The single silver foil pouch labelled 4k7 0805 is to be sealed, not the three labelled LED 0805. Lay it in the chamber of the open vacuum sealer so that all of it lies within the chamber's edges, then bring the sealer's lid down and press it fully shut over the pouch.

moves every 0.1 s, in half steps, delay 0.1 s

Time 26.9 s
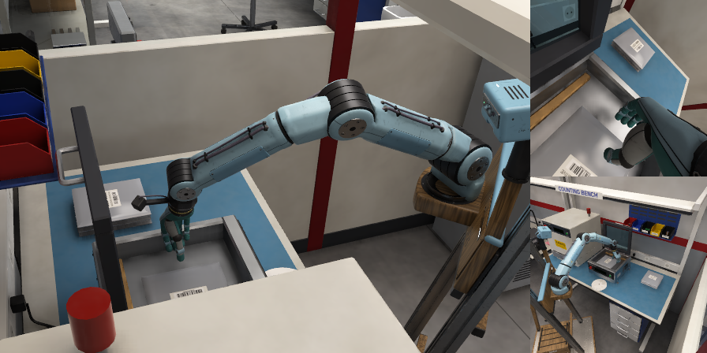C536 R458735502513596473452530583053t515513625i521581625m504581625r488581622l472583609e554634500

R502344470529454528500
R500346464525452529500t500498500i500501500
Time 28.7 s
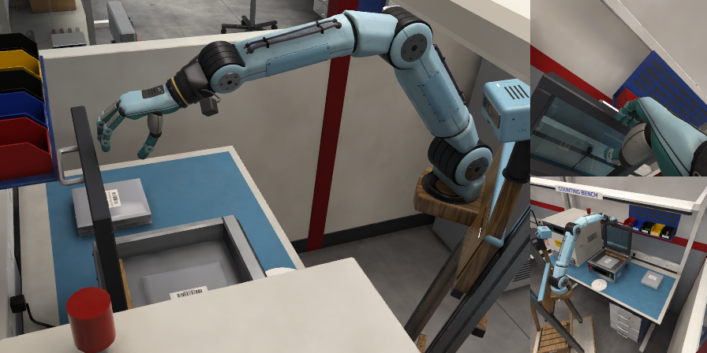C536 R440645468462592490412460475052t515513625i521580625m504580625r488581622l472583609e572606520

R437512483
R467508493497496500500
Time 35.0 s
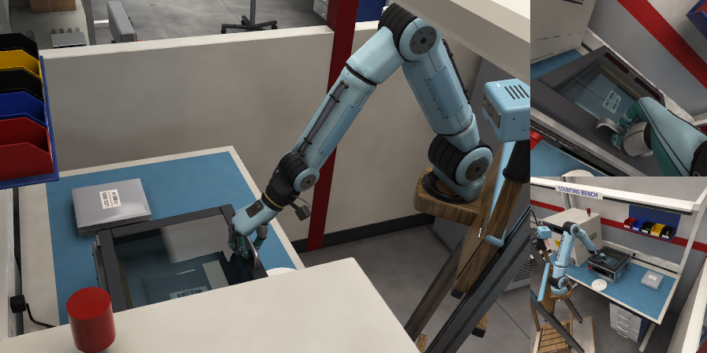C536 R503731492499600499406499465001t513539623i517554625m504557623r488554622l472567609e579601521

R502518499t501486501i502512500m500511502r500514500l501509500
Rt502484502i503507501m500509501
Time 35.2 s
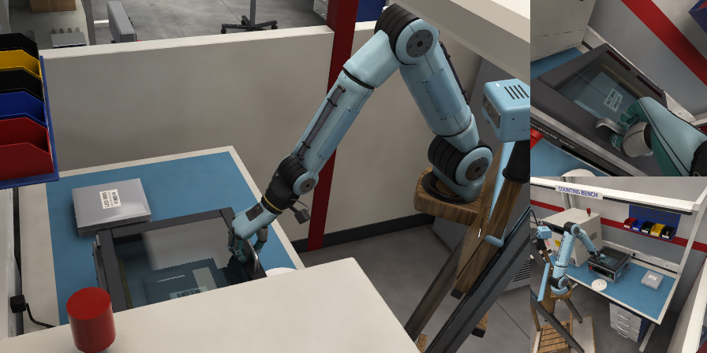C536 R503734492499600500406499465008t514538622i518562625m504559624r488557621l472568609e577602520

Rt502482503i502501501m500506501l500503500
Rt502481503m500502500l500499500
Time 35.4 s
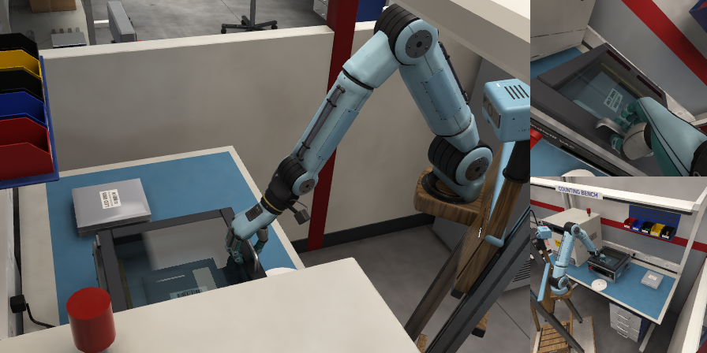C536 R502734492499600500406499465016t514536621i519569625m504566625r488566622l473574609e577602520

Rt502480503r500501500l500498500
Rt502480504l500497500
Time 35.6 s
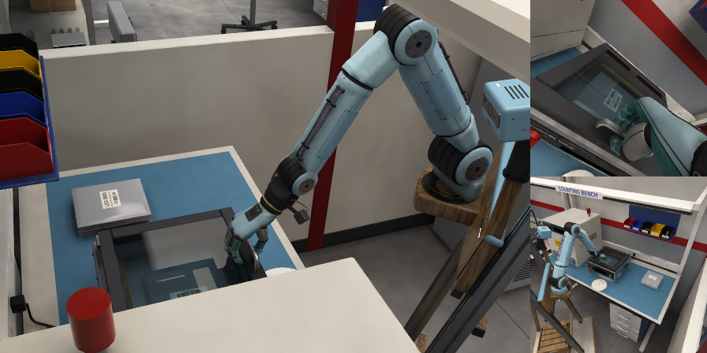C536 R502734492499600499406499465021t515532621i521568625m504568625r488568622l472574609e577602520

R508504501t502475503i501504500m500504500r500505500l500503500
R511482501t502470502i501509500m500508500r500508500l500507500
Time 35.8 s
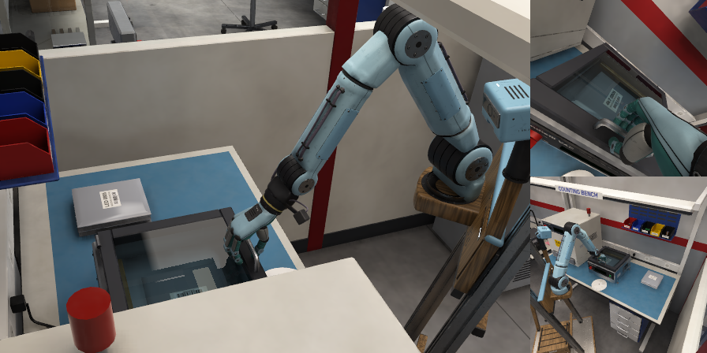C536 R502734492499600499406499465023t515530622i521568625m504568625r488568622l472573609e577602520

R512458503t502466500i500511500m500511500r500511500l500509500
R508432501t500484499i500511500m500511500r500511500l501508500
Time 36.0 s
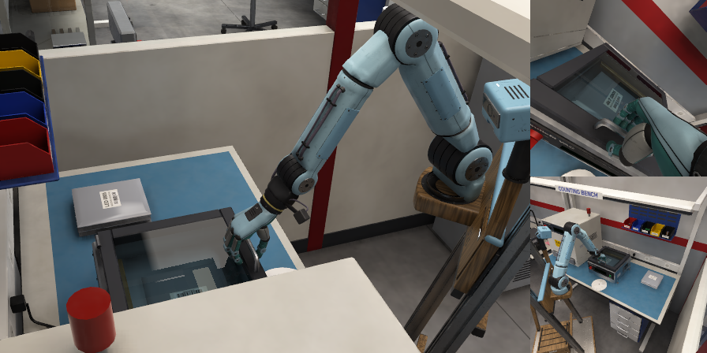C536 R503734492500600500406500465041t516515624i521572625m504571625r488572622l472576609e577602520

R510410503500500500500t498500500i500511500m500511500r500511500l501508500
R514394505t499505501i500511500m500511500r500511500l500511499
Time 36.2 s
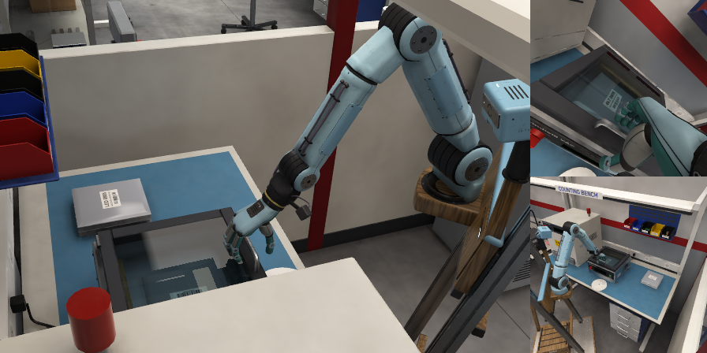C536 R504728492499600500406499465067t517498623i521580625m504580625r488581622l473582609e583598523

R518378507t499505501i500507500l500508499
R525364509m500504500l500504499
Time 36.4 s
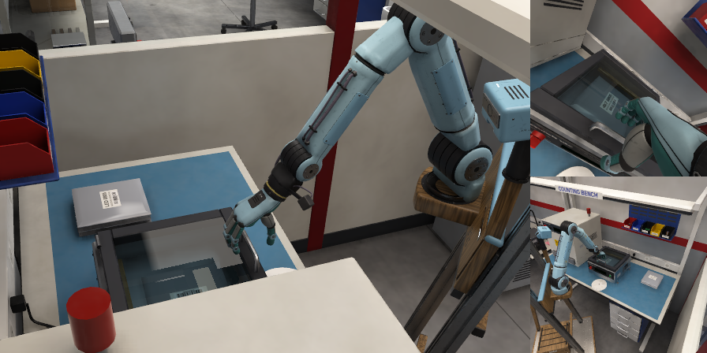C536 R504722493500600500406500465068t516502624i521586625m504585625r488586622l473587609e585596525

R526364510
R525378509
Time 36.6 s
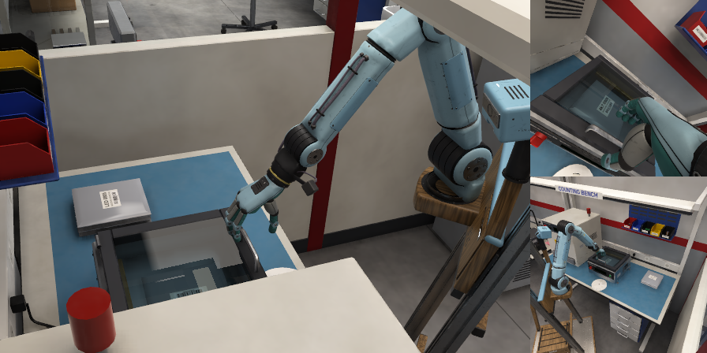C536 R506712493500600500406500465070t515503624i521589625m504589625r488590622l473592608e592592530

R519406505
R514442502
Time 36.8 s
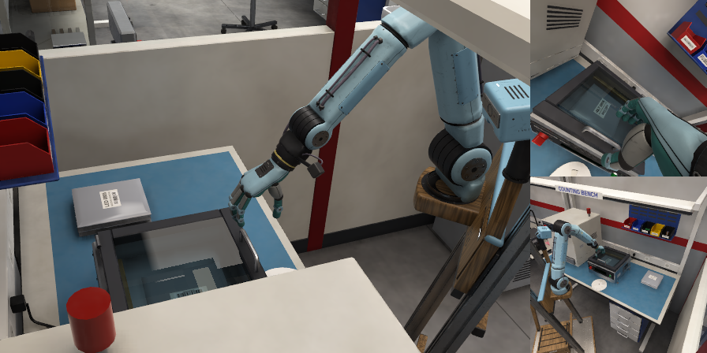C536 R508702494499600500406499465070t515504624i521589625m504589625r488590622l473591608e600589534

hold
hold
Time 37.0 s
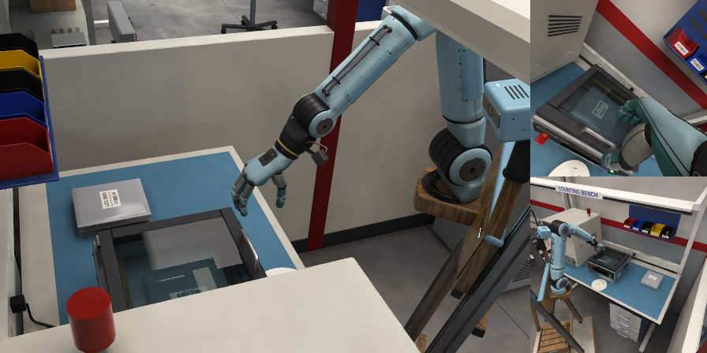C536 R509696494500600500406500465070t515504624i521589625m504589625r488590622l473591608e604587536

hold
hold
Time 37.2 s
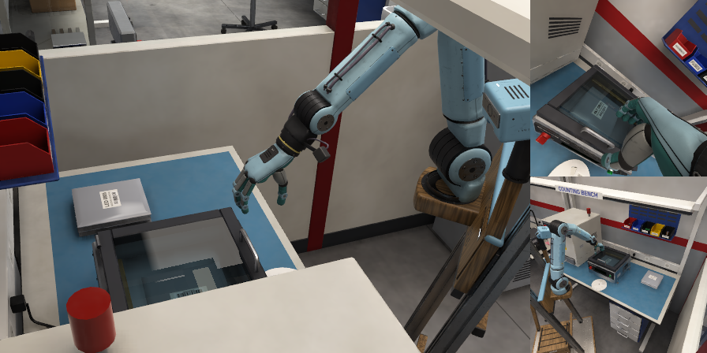C536 R509695494500600500406500465070t515504624i521589625m504589625r488590622l473591608e605587537

hold
hold
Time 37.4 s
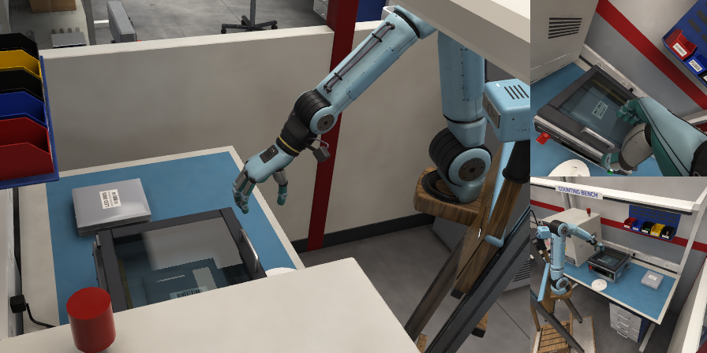C536 R509695494500600500406500465070t515504624i521589625m504589625r488590622l473591608e605587537

hold
hold
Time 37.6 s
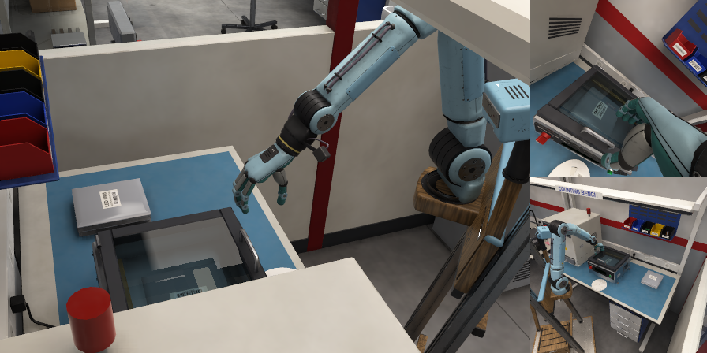C536 R509695494500600500406500465070t515504624i521589625m504589625r488590622l473591608e605587537

hold
hold
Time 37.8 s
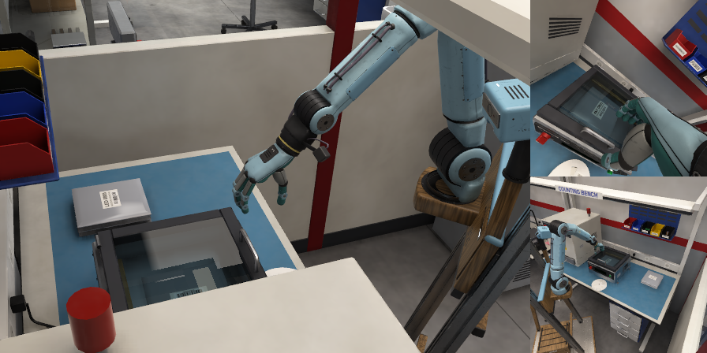C536 R509695494500600500406500465070t515504624i521589625m504589625r488590622l473591608e605587537

hold
hold
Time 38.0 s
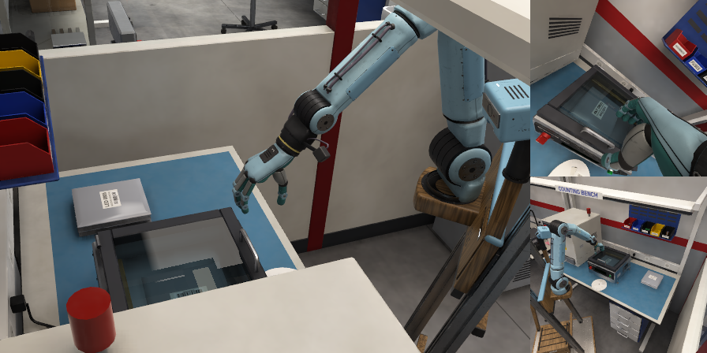C536 R509695494500600500406500465070t515504624i521589625m504589625r488590622l473591608e605587537

done
